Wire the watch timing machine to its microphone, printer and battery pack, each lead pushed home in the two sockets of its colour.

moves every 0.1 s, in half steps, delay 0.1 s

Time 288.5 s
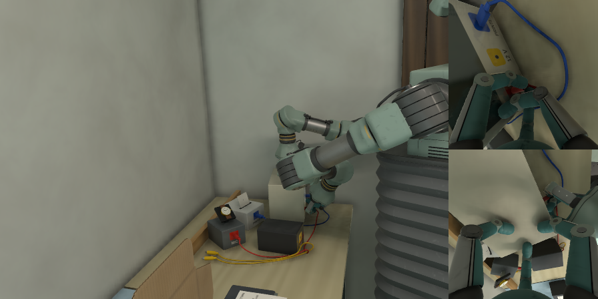C514 R552618591501600500530500405039t500475635i528516635m482519635e619575581 L571647588469580551587545482018t500472600i510505628m493508626e544582507

R502512500t500501499i489490499m496496500 Lt500521523i502491506m494488507
R502502500t500502498i489490498m497496499 L504500499t500548533i511485506m485481508
R500490502t500503498i489490497m498495499 L504498499t500545528i515483505m481478507
R500478502m498494499 L502494500t500533515i513484502m483481503
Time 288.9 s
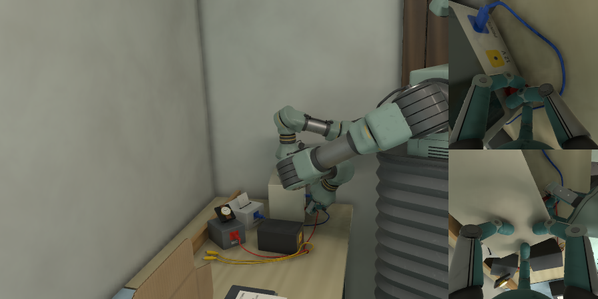C514 R552618591501600500530500405032t500475634i520511634m479515634e619576581 L572647588470581551588545482008t500488617i512498632m488501631e544582507

R502464500i500501499m501497499 L507488496t500527511i503494500m496492500
R504456499i504505500m502499499 L509470492t500523510i498500499e500508492
R506456499i505506500m503501499 L514448487t500523510i496504499m503496500e498506490
R505458497m502501500e497468517 L515430483t500510505m504498500e492496491
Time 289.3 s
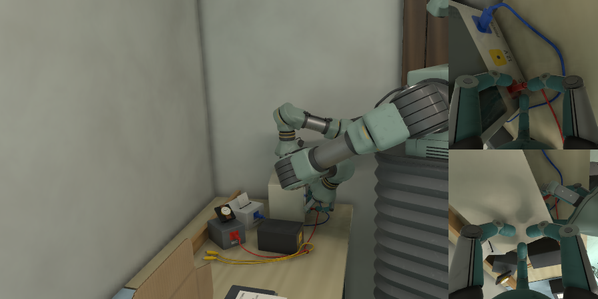C514 R552614591500600500530500405026t500478632i515507632m478510633e620574583 L572645588470581551588544482035t500522631i522485633m476486633e544582507

R505464495e499470516 L512430481t500495499m503502499
R503472495 L509448486t500490498m502504500
R503482497 L505470493
Lt500495499m501503500
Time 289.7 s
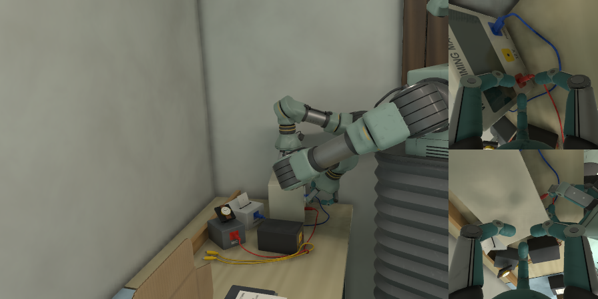C514 R552609591500600500530500405028t500478632i519510632m480511633e620569586 L574635585470581551588544482034t500527634i520489633m480486633e543581506

Lt500498499
hold
hold
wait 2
L502498498
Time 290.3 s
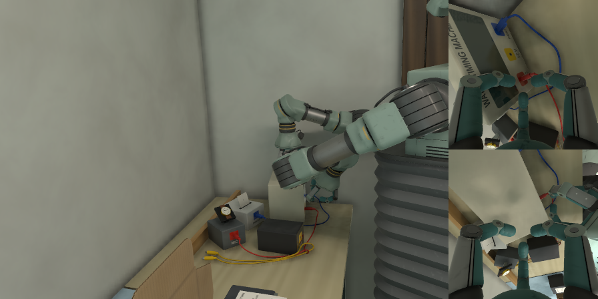C514 R552608591500600500530500405028t500478632i519511632m480511633e620569586 L574634585469581551588545482029t500523633i520489633m481489633e542581506

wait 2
L502480481i499501500m501501500e495508487
L500464461500498498500t500494497i491505495m509505495e490518471
L485460428498498498500t500497500i497502500m503502500e481538439
L464468399495496497500t500494497i492504495m508504495e464532416
L445480377491494496500t500487493i484509488m516509488
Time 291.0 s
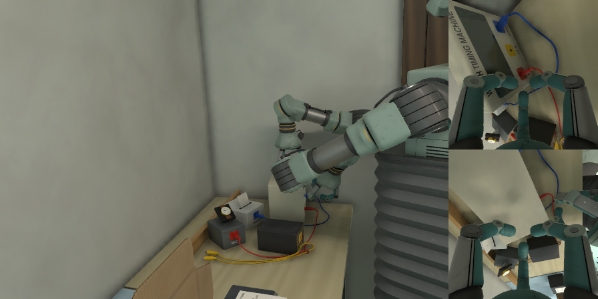C514 R552608591500600500530500405028t500478632i519511632m480511633e620569586 L574630580470581550588544482019t500519631i515492630m486492631e541583503

L431486367491492496500t500499499i498501499m503501499
R502496498 L416490373489490494500t500495498i493504497m507504497
L403492381487490495500t500507506i508495507m492494507
L388492397485490495500t500505504
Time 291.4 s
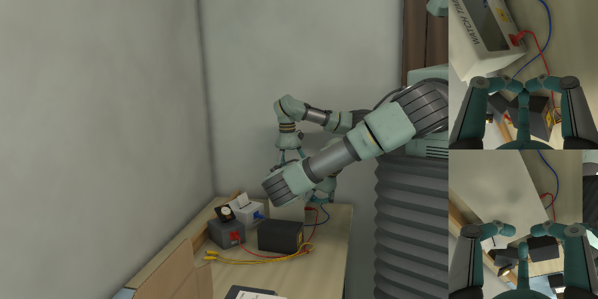C514 R552608591500600500530500405028t500478632i519511632m480511633e620569586 L566628563470583546590541483004t500513628i508495627m492496627e532585485

L378494407485490495500m492495505
L370496417484488493500
L367496420484488493500
L365496424484486493500
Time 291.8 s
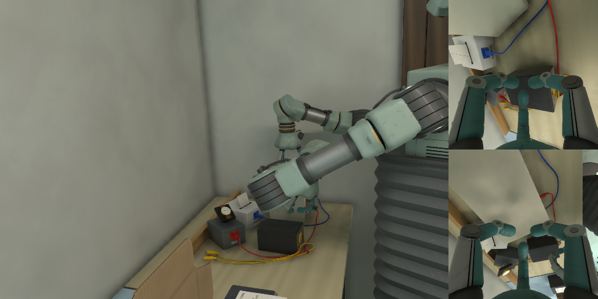C514 R552608591500600500530500405028t500478632i519511632m480511633e620569586 L545627544471588537592536485019t500518632i515491632m485492632e522578465

L365498424485488495500e475442409
L363502433485488495500e482450426
L359510442485488497500
L356520457487488497500
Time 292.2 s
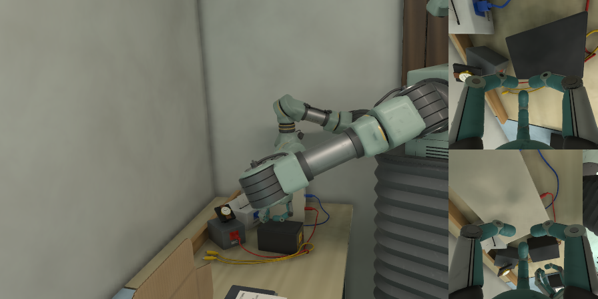C514 R552608591500600500530500405028t500478632i519511632m480511633e620569586 L523628532472592527594532489020t500518632i515491633m485491633e518569449

L355530471487488497500
L357538483487490497500
L365540492489492498500
L380540495491494498500
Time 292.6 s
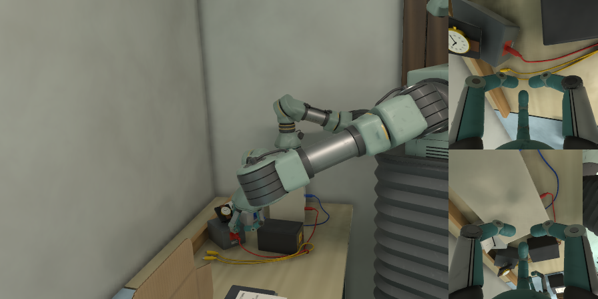C514 R552608591500600500530500405028t500478632i519511632m480511633e620569586 L499632526473595518596529493020t500518632i515491633m485491633e517566445

L397540495494494499500
L423540496
L448538497
L473528498
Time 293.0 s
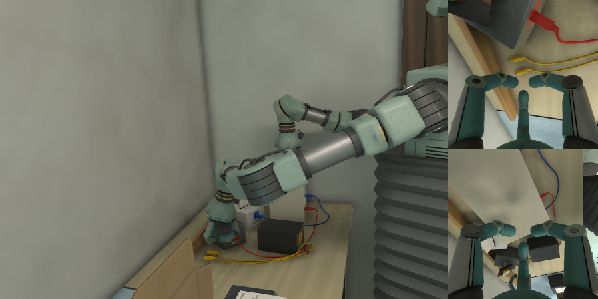C514 R552608591500600500530500405028t500478632i519511632m480511633e620569586 L481640525474596513596527495020t500518632i515491633m485491633e518568451

hold
hold
hold
hold
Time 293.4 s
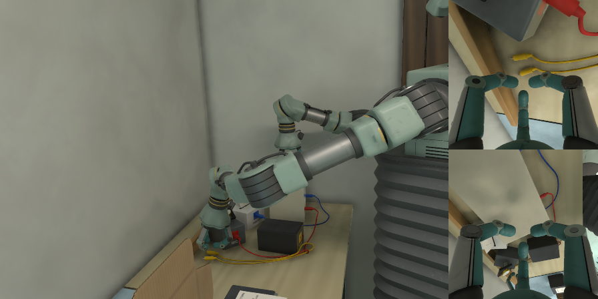C514 R552608591500600500530500405028t500478632i519511632m480511633e620569586 L477644525474596513596527495020t500518632i515491633m485491633e518570453

hold
hold
L504496501
L505496503
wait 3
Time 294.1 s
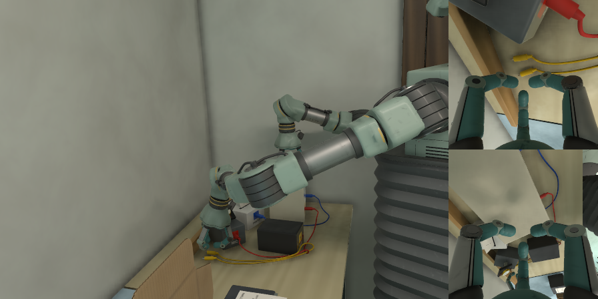C514 R552608591500600500530500405028t500478632i519511632m480511633e620569586 L478644525474596513596527495020t500518632i515491633m485491633e518570453

hold
Lt500488506
Lt500482501
Lt500476490
Lt500473480
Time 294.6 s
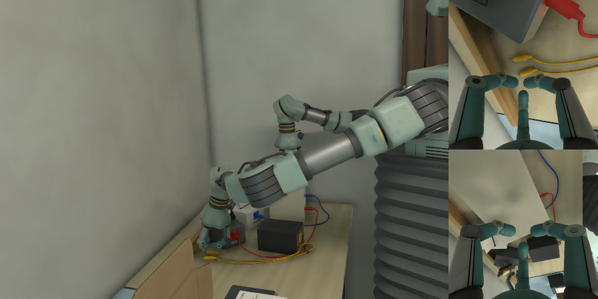C514 R552608591500600500530500405028t500478632i519511632m480511633e620569586 L478644525474596513596527495014t500509637i515491633m485491633e518570453

Lt500476477
Lt500479477
Lt500487484
hold
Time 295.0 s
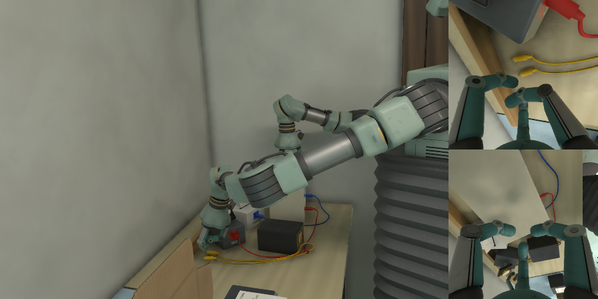C514 R552608591500600500530500405028t500478632i519511632m480511633e620569586 L478644525474596513596527495024t500476608i515491633m485491633e518570453

hold
L520512498502498500500t500500497
L533528499506498501500
L538546498508498500500t500500499
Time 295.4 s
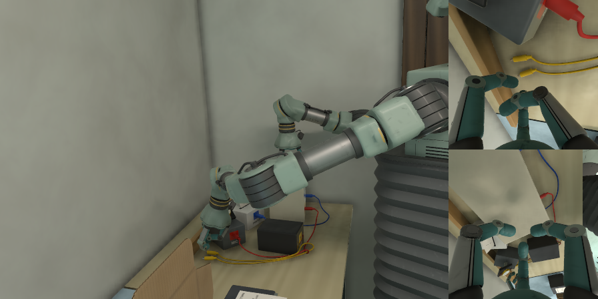C514 R552608591500600500530500405028t500478632i519511632m480511633e620569586 L479644525474596513596527495026t500472602i515491633m485491633e518570453

L529552500508498500500
L518550500
L510542500t500501498
L506526501
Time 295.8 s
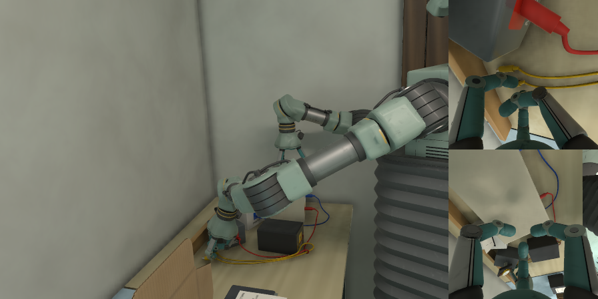C514 R552608591500600500530500405028t500478632i519511632m480511633e620569586 L483653525474595517596527497026t500472601i515491633m485491633e520575451

hold
Lt500500498
Lt500500499
hold
Lt500500501
Lt500499502i496503501m505502501
Lt500499502i494504498
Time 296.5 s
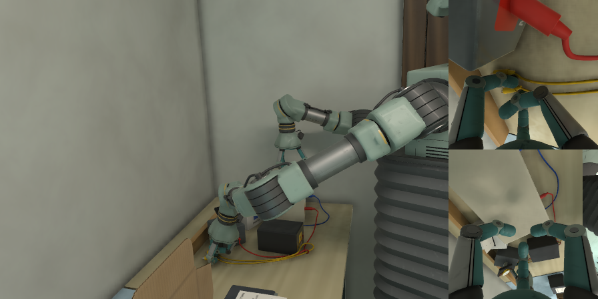C514 R552608591500600500530500405028t500478632i519511632m480511633e620569586 L483656525474595517596527498026t500473598i515491633m485491633e521577452

Li494504497m504503501
Lt500501498i493504496m507505495
Lt500501498i493503496
Li493502497
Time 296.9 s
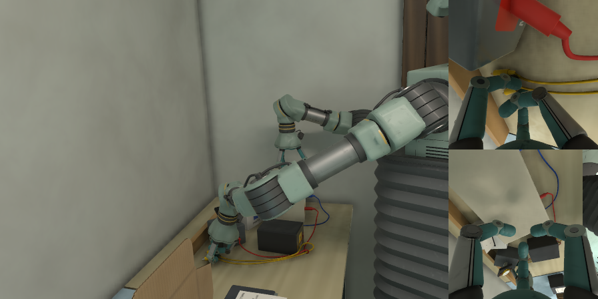C514 R552608591500600500530500405028t500478632i519511632m480511633e620569586 L483656525474595517596527498018t500472600i510495631m489494633e521577452

Li492501496
Li493501497
hold
Lt500500501
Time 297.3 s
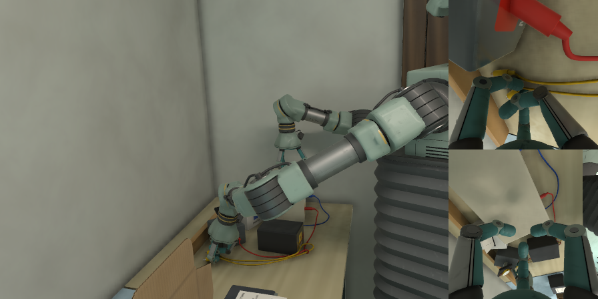C514 R552608591500600500530500405028t500478632i519511632m480511633e620569586 L483656525474595517596527498015t500473598i508497631m490497631e521577452

Lt500499502
hold
hold
R502484491498502500500t500492500i508505500m493504500e495484503 L502472500
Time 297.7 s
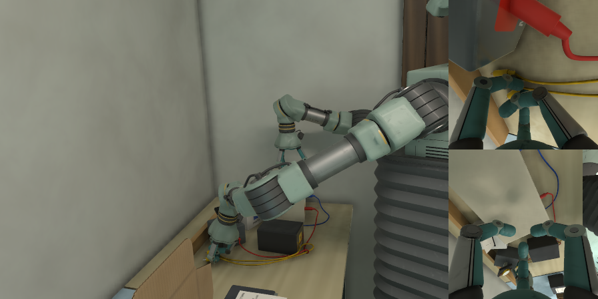C514 R552608591500600500530500405028t500478632i519511632m480511633e620569586 L483656525474595517596527498016t500472600i508497631m489497631e521577452

R500476480498504500500t500488504i515509508m486508508e495474507 L505448497
R494480460495510503500t500481512i520512514m480512514e492480502 L519424486498504502500
R488494443491516504500t500481513i517510513m483510512e488494490 L538418469497510503500
R482506424487526505500t500487509 L561422442497516503500
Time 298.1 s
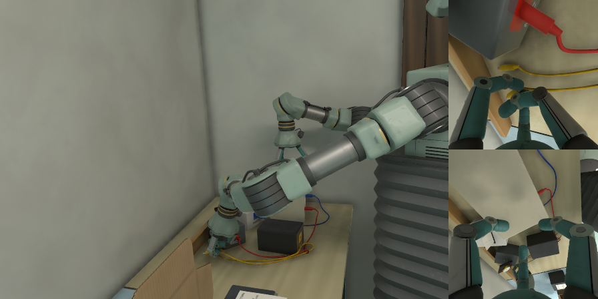C514 R551606589500600499529499404055t500466637i532518640m468518640e620566588 L483650525473595517596527497016t500472600i508497631m489497631e520574450

R477512413483534506500 L579432418495522503500
R476510405479540507500 L597446408492526502500
R475510403475544507500 L614458412492530502500
R475510403473544506500t500498500 L631468431491532504500
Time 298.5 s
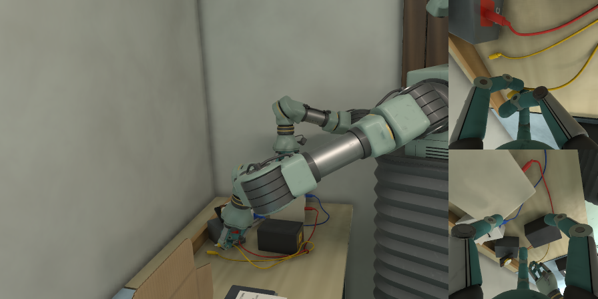C514 R547608574495599489510490401079t500453646i542524647m458524646e618568585 L496638512473595517594529484016t500472600i508497631m489497631e519567435

R476512405472546504500 L642478447491534504500
R474518407472546502500 L649484460491534504500
R474524407471544500500e488540453 L651490468491534504500
R478538417471540500500 L650496487493534504500e501524524
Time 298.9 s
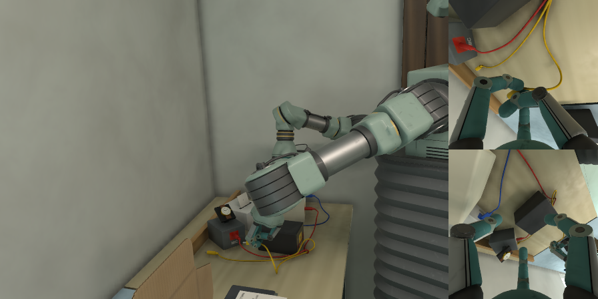C514 R542610558489597476485475404080t500452647i542524647m458524646e616572580 L518635504474595518589530466016t500472600i508497631m489497631e521564426

R481550428475536499500 L647502508493532504500
R487560448479530498500 L634508533493528504500
R492564463484524499500 L617510551495524503500
R497562478487516499500 L601510544495518503500
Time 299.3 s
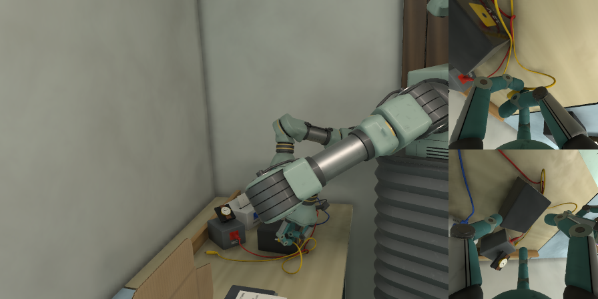C514 R539619546485593466467463413080t500452647i542524647m458524646e616580573 L541636505475595518581531450016t500472600i508497631m489497631e521569432

R501558487 L589508524497514503500
R502550491 L566516504
R503540495 L542524495
R503526495 L522522495
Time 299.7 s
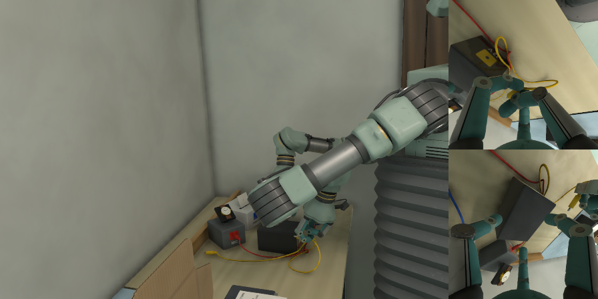C514 R538628544483591463462459417080t500452647i542524647m458524646e617586569 L554638509475595518576531443016t500472600i508497631m489497631e522578446

hold
hold
hold
hold
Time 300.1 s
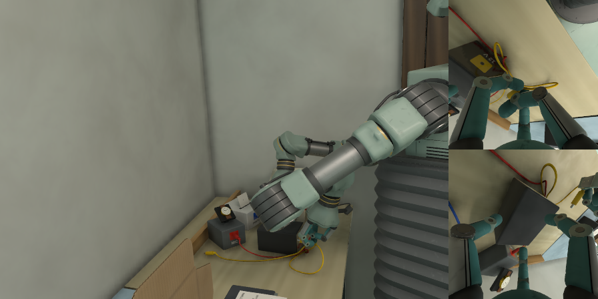C514 R538631544483591463462459417080t500452647i542524647m458524646e618587568 L555640509475595518576531443016t500472600i508497631m489497631e524581446

hold
hold
hold
R504496501500502500500
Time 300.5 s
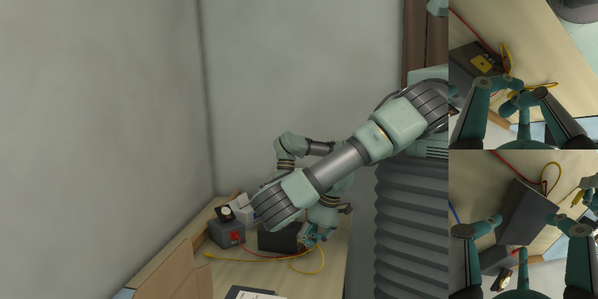C514 R538631544483591463462459417080t500452647i542524647m458524646e618587568 L555640509475595518576531443016t500472600i508497631m489497631e524581446

hold
hold
hold
hold
R502500500 L514502519497504497500
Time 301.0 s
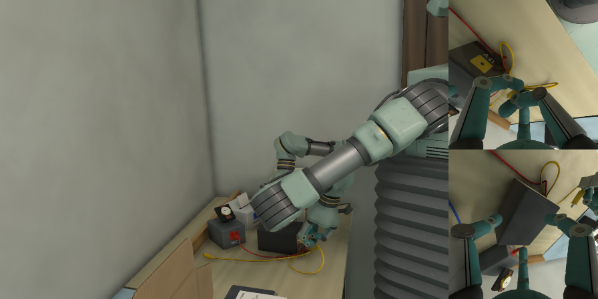C514 R538631544483591463461459417080t500452647i542524647m458524646e618587568 L555640509475595518576531443016t500472600i508497631m489497631e524581446

R504504499 L527508539495506495500
R504508499 L539514559492510491500
R504510501 L543516567492510490500
R504512501 L538516565492510490500
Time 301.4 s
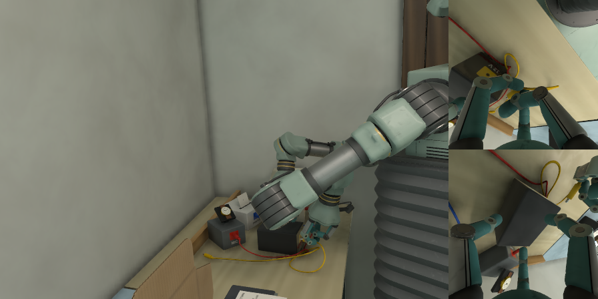C514 R538632544483591463461459417080t500452647i542524647m458524646e618588568 L559642515479596516575527440016t500472600i508497631m489497631e524583452

R504510499 L532516557494508491500
R505510497 L521514543497506495500
R505508497 L511512530
L504508518
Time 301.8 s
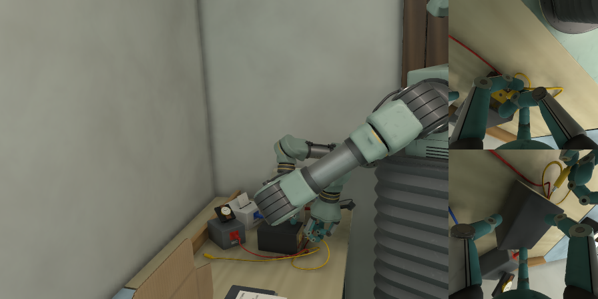C514 R538634544483591463461459417080t500452647i542524647m458524646e618588567 L564645524484598514574521436016t500472600i508497631m489497631e527586463

hold
hold
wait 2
R502498500 L497498505
L494496509
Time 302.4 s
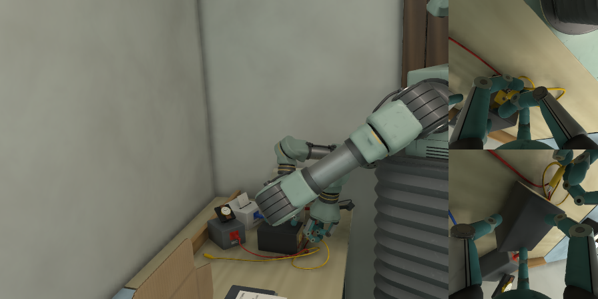C514 R538635544483591463461459417080t500452647i542524647m458524646e619589567 L564646525485598514573521435016t500472600i508497631m489497631e527586464

L490498512
R504498499 L494498509
L495500503
R504500499 L496500501
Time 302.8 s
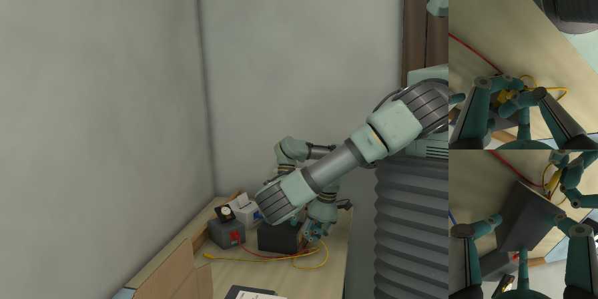C514 R538635544483591463461459417080t500452647i542524647m458524646e619589567 L562646527485598514573521435016t500472600i508497631m489497631e527586465

L496500499
hold
L498500500
R504498499 L498500500
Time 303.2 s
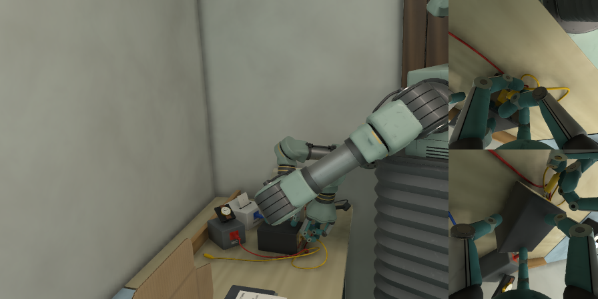C514 R538635544483591463461459417080t500452647i542524647m458524646e619589567 L561647527485598514573521435016t500472600i508497631m489497631e527586464

hold
L497498503
R504500499 L497496503
L495496505
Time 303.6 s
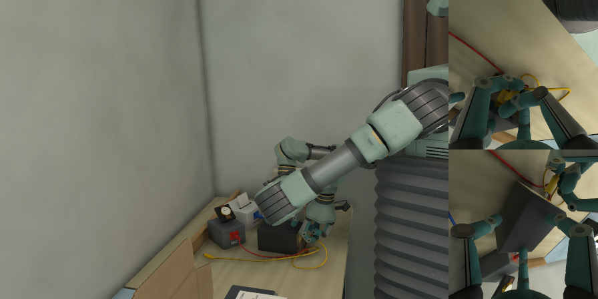C514 R538636544483591463461459417080t500452647i542524647m458524646e619589567 L561647527485598514573521435015t500472600i508497631m490497631e527586464

L495496503
hold
hold
R502498500
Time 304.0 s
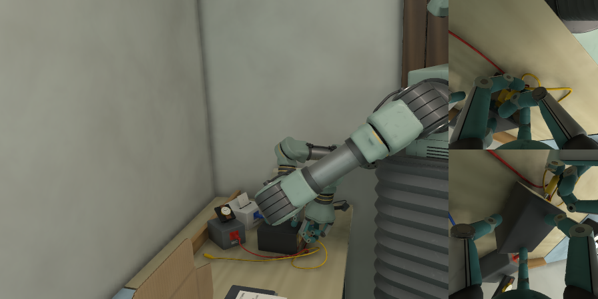C514 R539636544483591463461459417080t500452647i542524647m458524646e619589567 L560647527485598514573520435015t500472600i508498631m490499630e527586464

Rm500500501
hold
hold
hold
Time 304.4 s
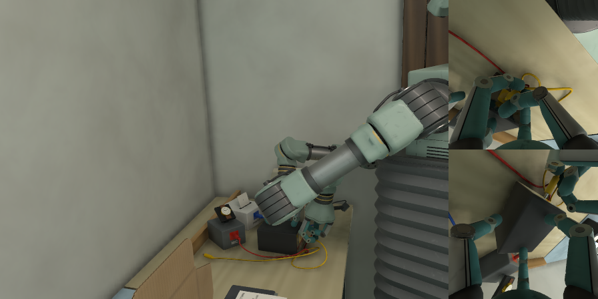C514 R538636544483591463461459417080t500452647i542524647m458524647e619589567 L560647527485598514573520435015t500472600i508498630m490499630e527586464

hold
L504496499
Rm499500500 L511496496
L513502493
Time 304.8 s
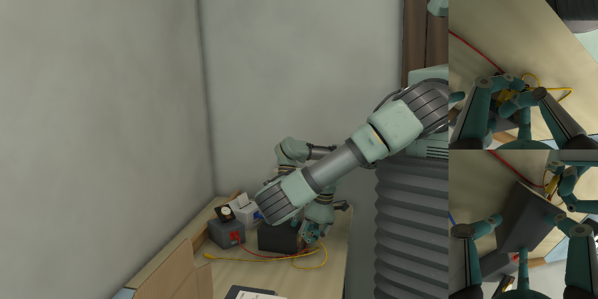C514 R538636544483591463461459417080t500452647i542524647m459524647e619589567 L560647527485598514573520435015t500472600i508498631m490499630e527586464

L510506492
L507506492
Rm498500500 L505504493
hold
